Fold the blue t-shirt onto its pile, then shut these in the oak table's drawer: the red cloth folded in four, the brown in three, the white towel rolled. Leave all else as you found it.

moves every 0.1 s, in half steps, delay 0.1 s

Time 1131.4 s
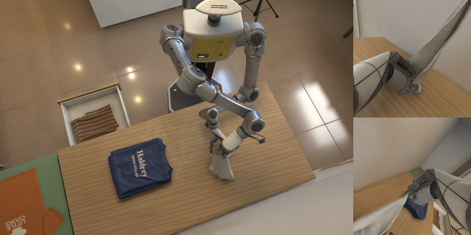C570 R560820315479597485423474442000t520557630i529560636m506549631r489552632e517753384 L559883328468556424408500539028t515472634i525428635m507427635r489427632e618879426

Rt501519489 L490508487
Rt501519489 L489504491
Rt501519489 L489502493
Rt501519489 L489500493
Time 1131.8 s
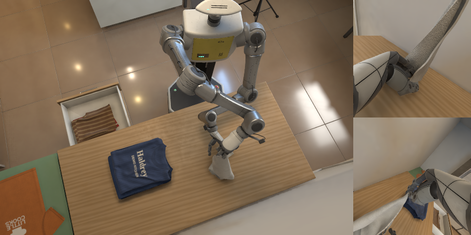C570 R560820315479597485423474442000t520557630i529560636m506549631r489552632e517753384 L557885325468556424408500539028t515472634i525428635m507427635r489427632e616879425

Rt501519489 L489502493
Rt501519489 L489502493
Rt501519489
Rt501519489
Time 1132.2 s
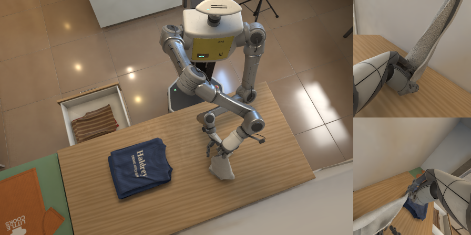C570 R560820314479597485423474442000t520557630i529560636m506549631r489552632e517753384 L555885323468556424408500539028t515472634i525428635m507427635r489427632e613878423

Rt501519489
Rt501519489
Rt501519489
Rt501519489
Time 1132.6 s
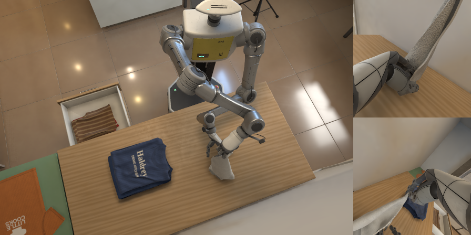C570 R560820315479597485423474442000t520557630i529560636m506549631r489552632e517753384 L555885323468556424408500539028t515472634i525428635m507427635r489427632e613878423

Rt501519489
Rt501519489
Rt501519489
Rt501519489
Rt501519489 L498498498e501492490
Rt501519489 L497498496
Rt501519489 L495498493
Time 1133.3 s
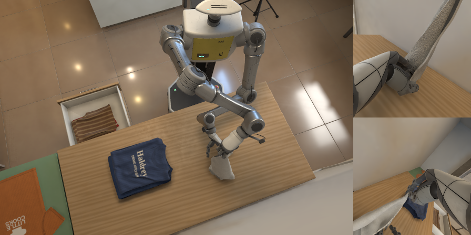C570 R560820315479597485423474442000t520557630i529560636m506549631r489552632e517752384 L555885322468556424408500539028t515472634i525428635m507427635r489427632e613877422

Rt501519489 L495498495
Rt501519489 L497496496
Rt501519489 L497498496
Rt501519489 L498498498
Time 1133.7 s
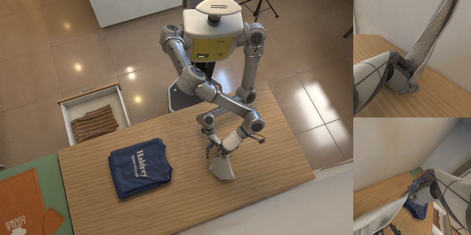C570 R560820315479597485423474442000t520557630i529560636m506549631r489552632e517753384 L554885321468556424408500539028t515472634i525428635m507427635r489427632e613876422

Rt501519489
Rt501519489 Lt500497500i500502500m500501500r500502500
Rt501519489 L500498502t501494500i500505500m500504500r500506500
Rt501519489 Li500505500
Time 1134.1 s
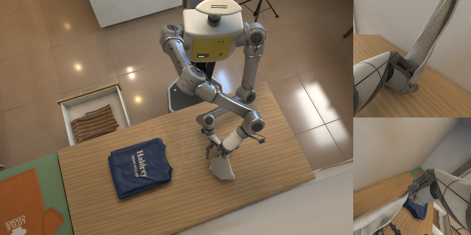C570 R560820315479597485423474442000t520557630i529560636m506549631r489552632e517753384 L554885320468556424408500539026t515471634i525429635m506428635r489428632e612876421

Rt501519489 Lt501495500i500505500m500505500r500506500
Rt501519489 Lt501495500i500505500m500505500r500506500
Rt501519489 Lt501495500i500505500r500506500
Rt501519489 Lt501495500i500506500m500505500r500506500
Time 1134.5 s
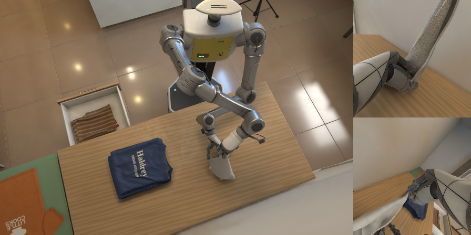C570 R560820315479597485423474442000t520557630i529560636m506549631r489552632e517753384 L554885320468556424408500539011t516463634i525436636m506435635r489437632e612876421

Rt501519489 Lt501495500i500506500m500505500r500506500
Rt501519489 Lt501496500i500506500m500505500r500506500
Rt501519489 Lt501495500i500506500m500505500r500506500
Rt501519489 Lt501495500i500506499m500505500r500506499
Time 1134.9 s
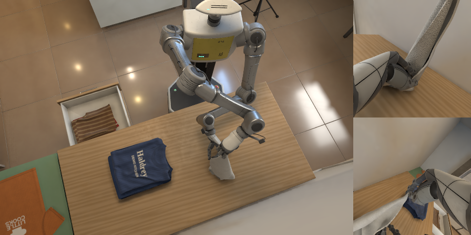C570 R560820315479597485423474442000t520557630i529560636m506549631r489552632e517753384 L554885320468556424408500539002t517459635i525442636m506440635r489443632e612876421

Rt501519489 Lt501494500i499507499m500505500
Rt501519489 Lt501493499m500506499r500503500
Rt501519489 Lt501497499m500506499
Rt501519489 Lt501491497m500503498
Rt501519489 Lt502482494i497510496m499504497
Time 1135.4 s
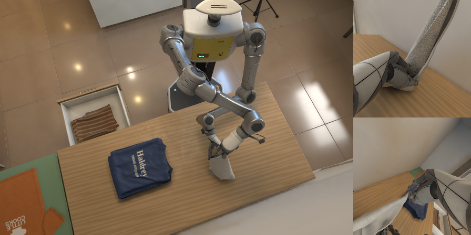C570 R560820315479597485423474442000t520557630i529560636m506549631r489552632e517753384 L554885320468556424408500539000t517459636i526444636m507444636r489449632e612876421

Rt501519489 Lt503474491i496513495m499506497
Rt501519489 Lt503472489i496515494m499507496
Rt501519489 Lt503473490
Rt501519489 L500498500t503474490
Rt501519489 L502498500t503474490
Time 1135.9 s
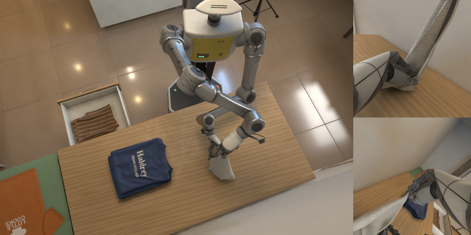C570 R560820315479597485423474442000t520557630i529560636m506549631r489552632e517753384 L554885320468556424408500539000t517456635i525443636m506445635r489449632e612876421

Rt501519489 Lt503474490
Rt501519489 Lt503474490
Rt501519489 L502498502t503474490m500507497
Rt501519489 Lt503474490
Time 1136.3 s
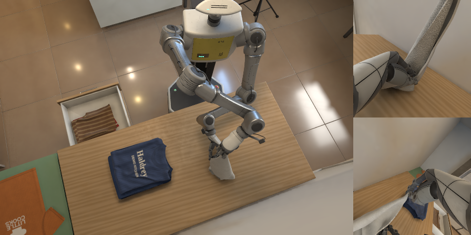C570 R560820315479597485423474442000t520557630i529560636m506549631r489552632e517753384 L554885320468556424408500539000t517456636i526443637m506444635r489449632e612876421

Rt501519489 Lt503474490
Rt501519489 L500498500t503474489
Rt501519489 Lt503474489
Rt501519489 L500498502t503474489
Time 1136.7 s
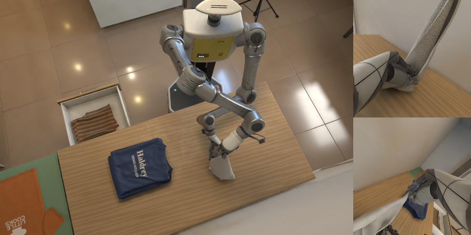C570 R560820315479597485423474442000t520557630i529560636m506549631r489552632e517753384 L554885320468556424408500539000t517456636i526443637m507444636r489449632e613876421

Rt501519489 Lt503474489
Rt501519489 Lt503474489
Rt501519489 Lt503474489
Rt501519489 Lt503474489
Rt501519489 Lt503474489
Rt501519489 Lt503474489
Rt501519489 Lt503474489
R498498502500498500500t501518490 L499494506t503472488i496518493m499508496
R498492500500496500500t501516491i492481492 L497484522502504498500t504470487
R496486498498494500500t501515492i493482492m501500500 L496474538502506496500t504470487
R496484498498494502500t501514493i493482493 L493468543502506496500t504470487m500508496e511504505
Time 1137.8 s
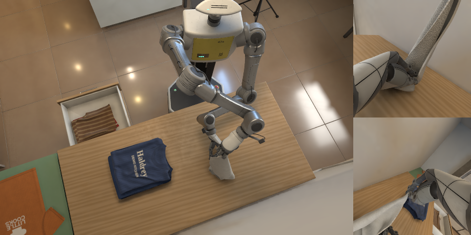C570 R560819314479596484424474441000t520557630i529561636m506549631r489552632e517752384 L554884322467557425408500540000t517455635i530446636m506445635r489449632e613877422

R494486497498492502500t500513493 L493468543502506496500t504470487e510502503
R495486495498492502500t500513493 L493470541502506496500t504470487e507502505
R495486495498494502500t500513493r500499500 L493470541502506496500t504470487e505502505
R496486498498494502500t500513494 L493470543503508494500t504470487
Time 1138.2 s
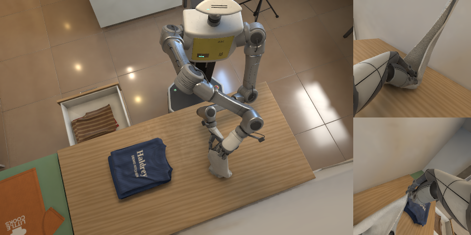C570 R559816313479596482427472437000t520557630i529561636m507549631r489552632e515750384 L553878331465559427410502544000t518455635i530446636m507445635r489449632e616878424

R494484497498492502500t500513494 L497466542505508495500t504470487
R488480497498490502500t500513494i493482493 L512460534505512493500t504470487
R482478498496488502500t500513493m499499500 L527454527505516491500t504470487e539490491
R482476498496486503500t500513493 L533452526505516489500t504470487e548486488
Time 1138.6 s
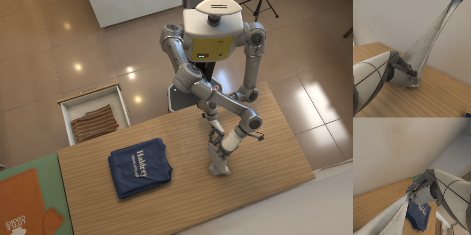C570 R558813311478595479432470434000t520557630i529561637m507550631r489551632e512748384 L553871340463563432414505551000t518455635i530446636m507445635r489449632e618878425

R482476498496486503500t500513493 L535452526505516489500t504470487e546484487
R482476498496486503500t501513493 L535452526505518489500t504470487e544484487
R480476500496486503500t501513493 L535452524503518488500t504470487e544480487
R478478501496488503500t501513493 L535450514504518486500t504470487e543474481
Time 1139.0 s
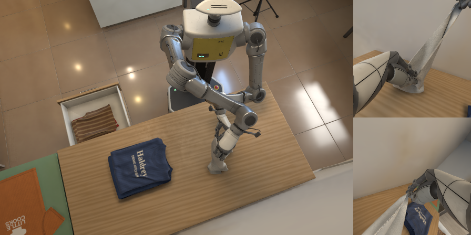C570 R554808310478594474440466428000t520557630i529562637m506549632r489551632e505744386 L561861346460569440422509562000t518455635i530446636m507445635r489449632e628875423

R477482503496490503500t501513493 L534450504502518482500t504470487e543466475
R477484503494490503500t501513493 L534452502502516482500t504470487e544464473
R477486503494490503500t501513493 L536452502502516482500t504470487
R477486503496490502500t501513493 L536450502500518482500t504471487
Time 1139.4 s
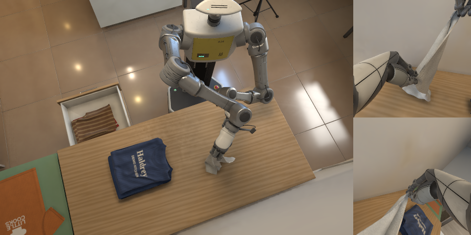C570 R549804309478592468447461424000t520557631i528562637m506549632r489551632e499740387 L569850347461575446432516572000t518454635i530446636m507445635r489449632e638869418

R477484503496490502500t501513493 L536450502500518482500t504471487
R477484505496490503500t501514493 L536450502502518482500t504471487
R477484505496490503500t501514493 L534448498502516482500t504471487e545450477
R477486505496488502500t501514493 L529448489498514482500t504471487e541446477
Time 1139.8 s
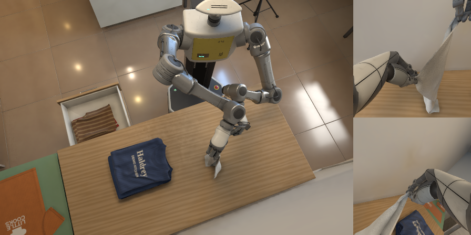C570 R545802310478590463454457422000t520556631i528562637m506549632r489551632e492738389 L577840348465580452446524581000t518454635i530446636m507445635r489449632e647860414

R477490507496488502500t501514493 L524446481496514481500t504471487e535448476
R477490507494490503500t501514493e473492509 L523444477494512481500t504471487e531448477
R477490507494490503500t501514493 L521446476494512481500t504471487e528450481
R479490508494488501500t501514493 L523446479494512479500t503471487e528446483
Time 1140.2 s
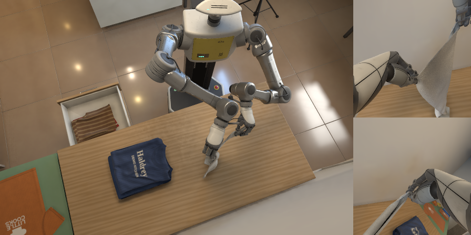C570 R540799310480588458462453420000t520556631i528562637m506549631r489551632e484735391 L584829343472584454458533585000t518454635i530446636m507445635r489449632e655848408

R479490508496488502500t501514493 L523446479494512479500t503471487e530446485
R479490508496488502500t501514493i494480492 L523444477494512481500t503471487
R479490508496488502500t501514493 L521446476494512483500t503471487
R481492506496490502500t501514493 L514450469491510487500t503471487
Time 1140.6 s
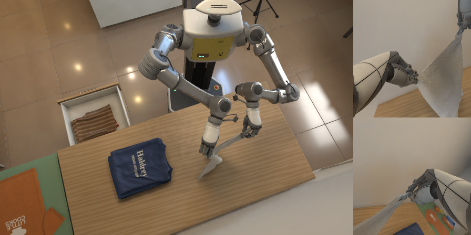C570 R536797311483586453470450419000t520556631i528562637m506549631r489551632e477734393 L589818338481586453472541587000t518454635i530446636m507445635r489449632e661836405

R483496506494492501500t501514492 L508454463489508491500t503471487
R485498506494492501500t501514492 L505456460489508491500t503471487
R485496506496490500500t501514492 L505458460491508491500t503471487
R485496506496490500500t501515493 L505456460491508493500t503471487
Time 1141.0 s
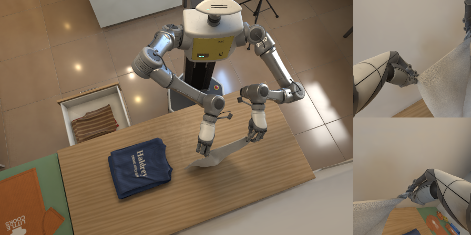C570 R533796312485584448477446419000t520555631i529561637m506549631r489551632e470734395 L592807329485585449483549586000t518454635i530446636m507445635r489449632e663828402

R485496508496492502500t501515493 L505456460489510493500t503471487e505470493
R485496508496492502500t501515493 L505456460489510493500t503471487e509470495
R487496507496492502500t501515492 L506460464491508495500t503471487
R491498505498494500500t501515492 L502476480494504497500t503471487
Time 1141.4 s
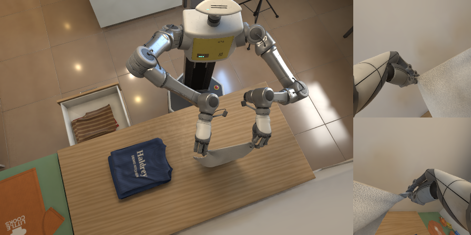C570 R530796313488582445483443419000t520555631i529562637m506548631r489551632e464735396 L593798320487582445492555583000t518454635i530446636m507445635r489449632e665821400

Rt501515492 Lt503471487
Rt501515492 L500498502498500500500t503471487
Rt501515493 Lt503471487
Rt501515493 Lt503471487
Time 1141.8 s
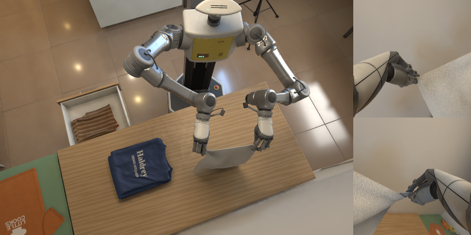C570 R529796313490582444485443419000t520555631i529561637m506548631r489551632e462736397 L594795317487581443494557582000t518454635i530446636m507445635r489449632e664819400

Rt501515493 Lt503471487
Rt501515492 Lt503471487
Rt501515492 Lt503471487
Rt501515492 Lt503471487
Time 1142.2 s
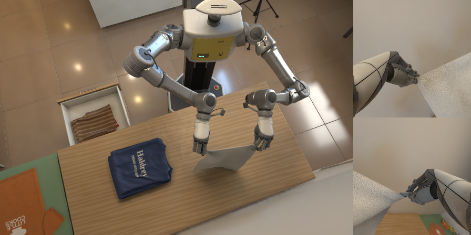C570 R529796313490582444485443419000t520555631i529562637m506548631r489551632e462736397 L594795317487581443494557582000t518454635i530446636m507445635r489449632e665819400

Rt501515492 Lt503471487
Rt501515492 Lt503471487
Rt501515492 Lt503471487
Rt501515492 Lt503471487 B499500501
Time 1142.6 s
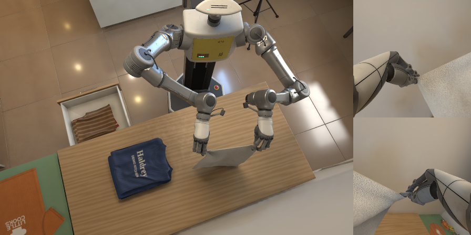C570 R529796313490582444485443419000t520555631i529562637m506548631r489551632e462736397 L594795317487581443494557582000t518454635i530446636m507445635r489449632e664819400

Rt501515492 Lt503471487 B494496509
Rt501515492 L500498504t503471487 B484487525
Rt501515492 Lt503471487 B473478542
Rt501515492 Lt503471487 B465471554
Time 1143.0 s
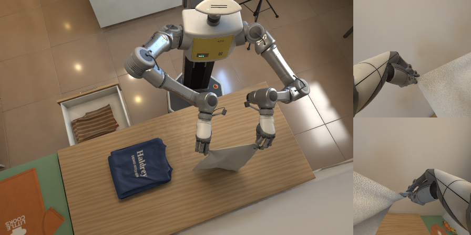C570 R534796314491582444488443419000t520555631i529562637m506548631r489551632e463736397 L598796320489581443491557582000t518454635i530446636m507445635r489449632e665819407

Rt501515492 Lt503471487 B461468559
Rt501515492 Lt503471487 B462469558
Rt501515492 Lt503471487m499508496 B468474550
Rt501515493 Lt503471487 B478481536
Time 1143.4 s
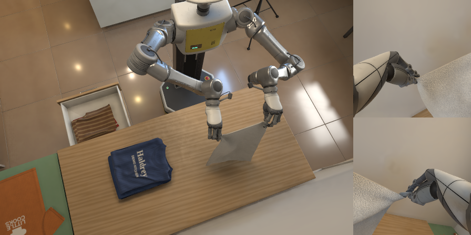C570 R548795331501582442501442418000t520555631i529561637m506548631r489551632e466735398 L611794348499581441478558579000t518454635i530446636m507446635r489449632e664819443

Rt501515493 Lt503471487 B489491518
Rt501515493 Lt503471487
Rt501515492 Lt503471487
Rt501515492 Lt503471487
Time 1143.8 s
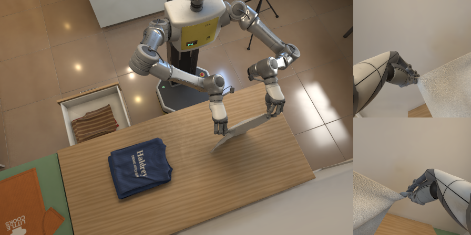C570 R555796335505582443507443418000t520555631i529561637m506548631r489551632e468736398 L616796356503581441472557577000t518454635i530446636m506446635r489449632e661819456

Rt501515492 Lt503471487
Rt501515492 Lt503471487
Rt501515492 Lt503471487
Rt501515492 Lt503471487
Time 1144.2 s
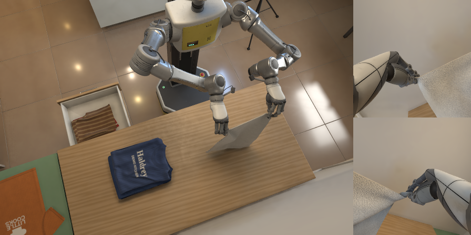C570 R555795336505582443507443418000t520555631i529561637m506548631r489551632e467736398 L616795357503581441472557577000t518454635i530446636m506446635r489449632e662819456

Rt501515492 Lt503471487
Rt501515492 Lt503471487
Rt501515492 Lt503471487
Rt501515492 Lt503471487
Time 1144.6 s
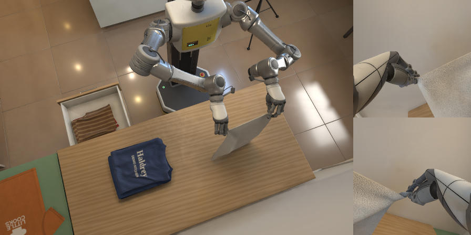C570 R555796336505582443507443418000t520555631i529561637m506548631r489551632e467736398 L616795357503581441472557577000t518454635i530446636m506446635r489449632e661819456

Rt501515493 Lt503471487
Rt501515493 Lt503471487
Rt501515492 Lt503471487
Rt501515492 Lt503471487
